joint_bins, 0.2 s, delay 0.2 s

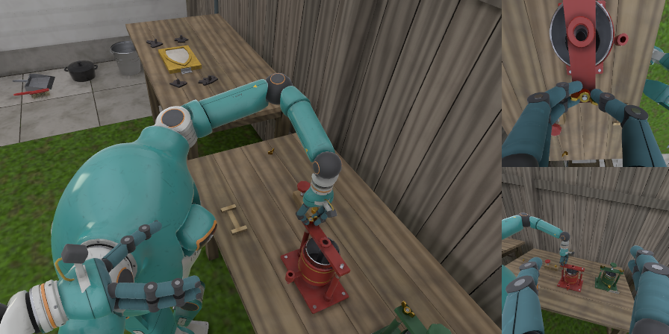R joints 25 76 89 144 -54 83 -63, 185 -252 1337, 77 63 -10, 64 -74 21, 126, tips 0 -75 146, 12 74 147, -12 74 147. L joints 105 59 -89 103 -79 77 -90, 466 148 961, -1 0 -100, -90 -44 1, 13, tips 0 16 144, 12 -12 146, -12 -15 146. Torso joints 470. Base. Camera 321 -510 1794, -6 72 -70, 99 13 5

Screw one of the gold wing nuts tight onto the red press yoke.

128 128 128 128 128 128 128 255 128 128 128 128 128 128 128 128 128 125 129 132 129 127 130 61 31 128 129 128 128 125 128 128 127 128 128 128 128 128
